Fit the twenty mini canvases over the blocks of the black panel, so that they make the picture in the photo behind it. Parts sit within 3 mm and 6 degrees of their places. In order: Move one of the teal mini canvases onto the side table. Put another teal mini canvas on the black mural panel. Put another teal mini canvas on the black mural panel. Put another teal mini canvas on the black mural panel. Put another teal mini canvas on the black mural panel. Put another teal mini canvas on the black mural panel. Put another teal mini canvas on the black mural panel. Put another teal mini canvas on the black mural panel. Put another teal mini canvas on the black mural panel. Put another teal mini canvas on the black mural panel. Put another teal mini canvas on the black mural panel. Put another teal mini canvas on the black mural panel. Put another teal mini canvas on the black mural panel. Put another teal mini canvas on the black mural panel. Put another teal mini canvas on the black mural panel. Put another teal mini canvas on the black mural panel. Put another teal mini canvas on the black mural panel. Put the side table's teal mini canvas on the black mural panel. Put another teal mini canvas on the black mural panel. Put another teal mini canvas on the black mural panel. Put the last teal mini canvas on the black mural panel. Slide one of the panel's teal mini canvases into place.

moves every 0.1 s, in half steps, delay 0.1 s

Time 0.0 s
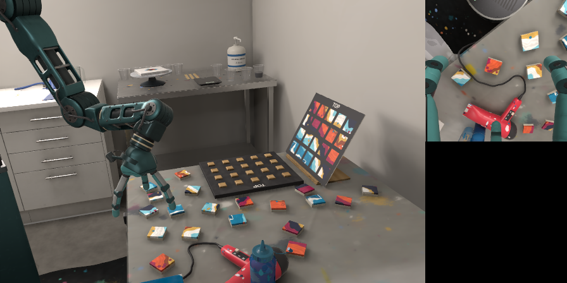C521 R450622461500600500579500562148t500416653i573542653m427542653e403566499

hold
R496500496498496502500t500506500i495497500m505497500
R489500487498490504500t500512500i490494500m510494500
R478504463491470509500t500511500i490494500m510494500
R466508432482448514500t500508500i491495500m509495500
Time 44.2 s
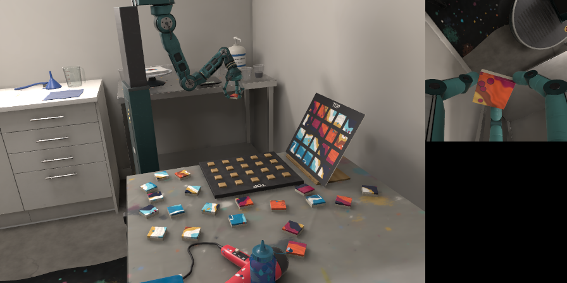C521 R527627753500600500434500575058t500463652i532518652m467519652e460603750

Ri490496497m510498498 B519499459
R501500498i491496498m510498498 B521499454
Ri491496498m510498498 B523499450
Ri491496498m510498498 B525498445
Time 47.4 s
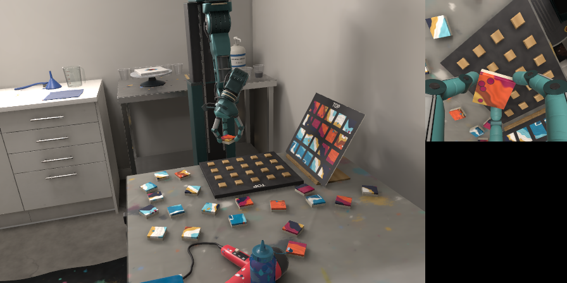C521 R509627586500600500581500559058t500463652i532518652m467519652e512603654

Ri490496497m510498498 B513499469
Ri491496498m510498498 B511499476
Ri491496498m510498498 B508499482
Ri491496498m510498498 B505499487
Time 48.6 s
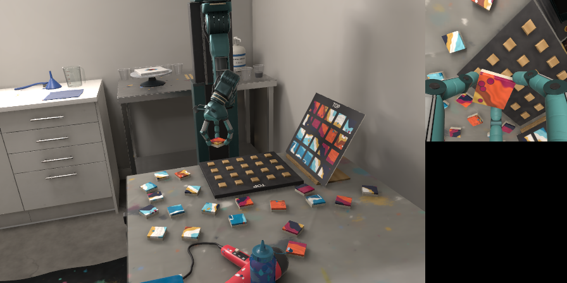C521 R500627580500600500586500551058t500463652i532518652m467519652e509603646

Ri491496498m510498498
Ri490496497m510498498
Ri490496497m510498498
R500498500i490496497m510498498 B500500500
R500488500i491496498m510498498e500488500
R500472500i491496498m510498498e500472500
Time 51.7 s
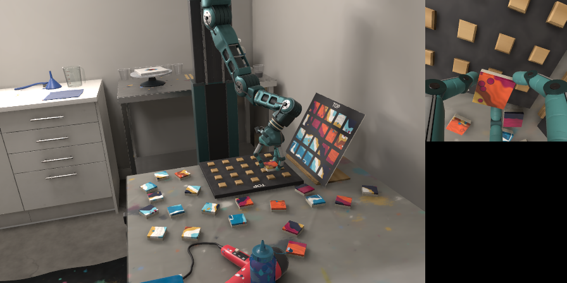C521 R553654575499600500600501502058t500463652i532518652m467519652e535585629

Ri490496497m510498498
R500504500i490496497m510498498
R498518498i491496497m510498498
R498532498i491496498m510498498
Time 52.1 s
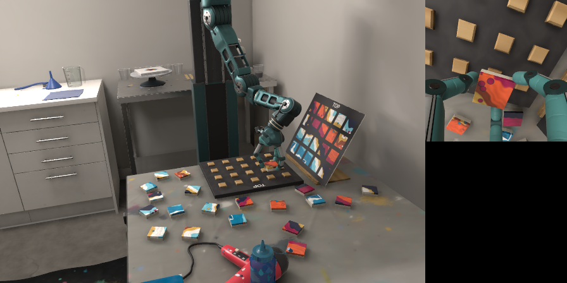C521 R553654575500600500600500502058t500463652i532518652m467519652e534585629

R498538500i491496498m510498498
R500536500i491496498m510498498
R500530500i490496498m510498498
R500524500i490496498m510498498
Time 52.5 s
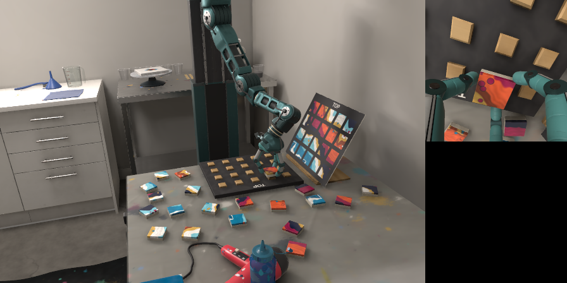C521 R553661575500600501600500502058t500463652i532518652m467519652e536583627

R500518500i490496498m510498498
R500512500i491496497m510498498
Ri491496497m510498498
R500502500i491496498m510498498
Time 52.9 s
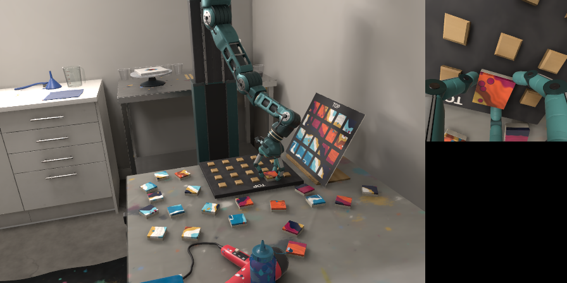C521 R553665575500600500600500502058t500463652i532518652m467519652e537581625

Ri491496498m510498498
Ri491496498m510498498
Rt500503500i493497499m507499499
R500500500t500501500i498499500m502500500
Rt500499500i501500500m499500500
R500500500t500499500i501501500m499501500
Rt500498500i501501500m498501500
R500498500t500497500i502501500m498501500
R500494500t500495500i504502500m496502500
R500488500m497502500
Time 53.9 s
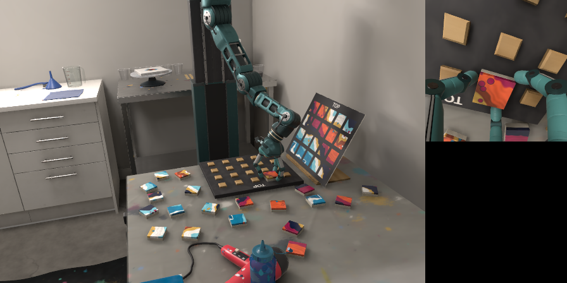C521 R553665575500600500600500502064t500460653i535520653m464521652e537581625

R500478500t500497500m498501500
R500466500
R500456500498504500500
R498456500493510495500
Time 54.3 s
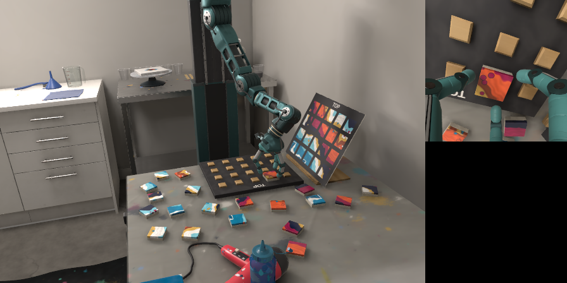C521 R553659575500600500600500502070t500456652i537522652m462522652e535583627

R494464499486516487500
R490472498474528477500
R488478498464540467500
R488484498465556461500
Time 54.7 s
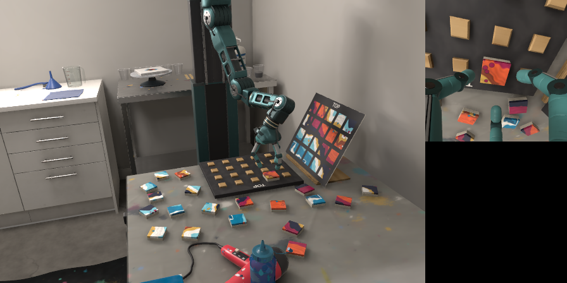C521 R552652574511598486598487487071t500456652i537522652m462522652e530589634

R489488496472568456500
R491492492482578456500
R491496492490582457500
R493498493499582461500
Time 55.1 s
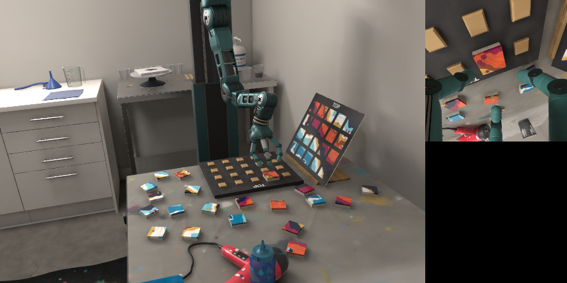C521 R551650573524589461578458453071t500456652i537522652m462522652e520596645

R493502495507582463500
R493502493515584464500
R492504490522584468500
R492504488529582473500
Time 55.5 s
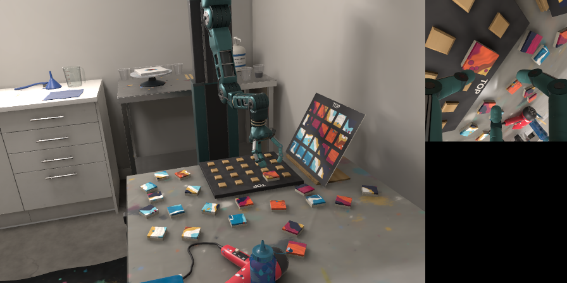C521 R549650571519585450518447417071t500456652i537522652m462522652e517596646

R494508489536580480500
R494514489547574488500
R492518486556570494500
R491518484555568498500
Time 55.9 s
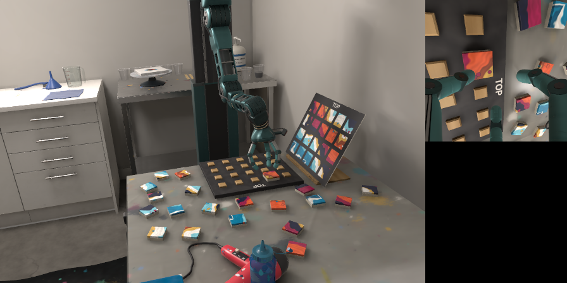C521 R547652569506595469464474411071t500456652i537522652m462522652e517593636

R491518484549572499500
R488514488533578498500
R487508492519584497500
R489506494508584500500
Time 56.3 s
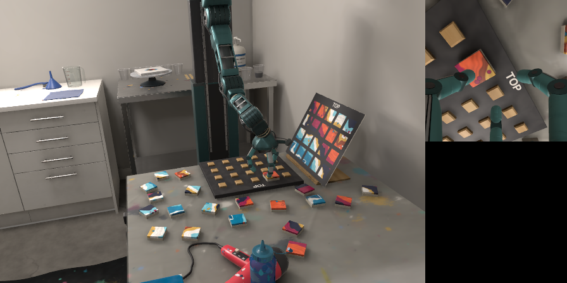C521 R545656566500600498421498438071t500456652i537522652m462522652e518583620

R491504494502574500500
R494502497498550500500
R496502499498528500500
hold
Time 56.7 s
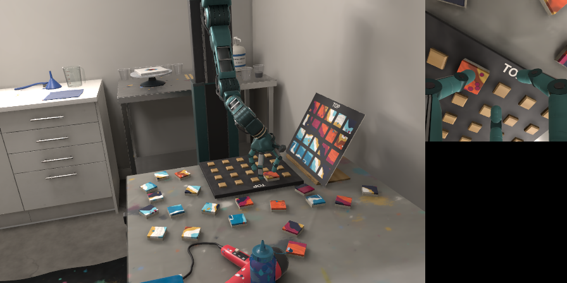C521 R544656566500600500402500479071t500456652i537522652m462522652e515587625

R500500498500502500500
hold
hold
B501500500
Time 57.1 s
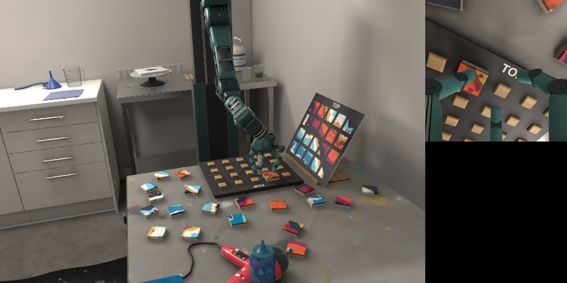C521 R544656565500600500402500481071t500456652i537522652m462522652e515588626

B509500500
B524500500
B540500500
B551500501
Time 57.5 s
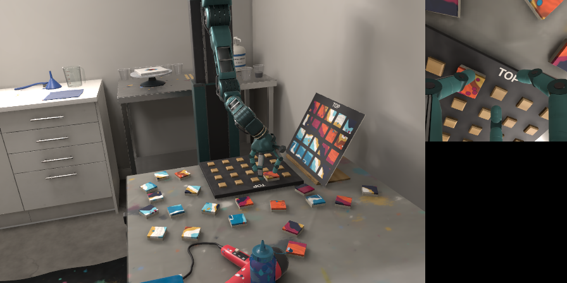C521 R544655561500600499402500481071t500456652i537522652m462522652e515588622

B558500502
B559500502
B555500501
B545500500
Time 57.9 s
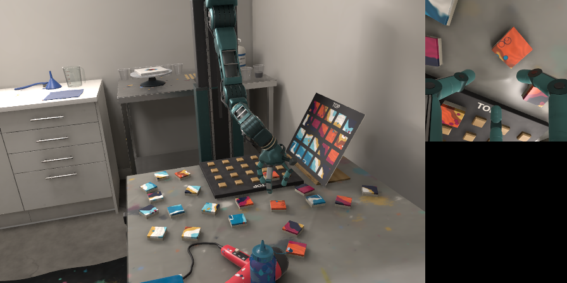C521 R549657536500600500402500481071t500456652i537522652m462522652e519588600

B532500500
B516500500
hold
hold
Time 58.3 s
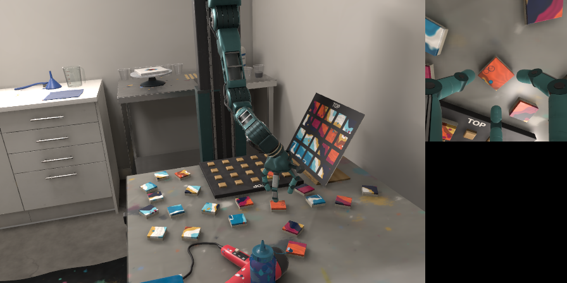C521 R551657524500600500402500481071t500456652i537522652m462522652e522588586

hold
hold
hold
hold
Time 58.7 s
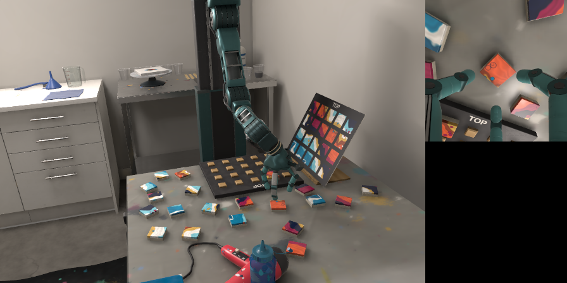C521 R551656526500600500402500481071t500456652i537522652m462522652e522588586

hold
hold
R497520504
R494544501500498500500
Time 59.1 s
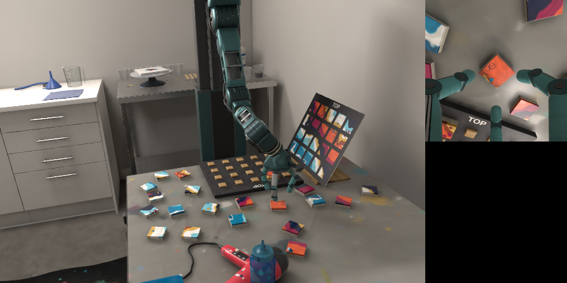C521 R551656525500600500402500481071t500456652i537522652m462522652e522588586

R496554499
R498548498
R500536500
R500522500
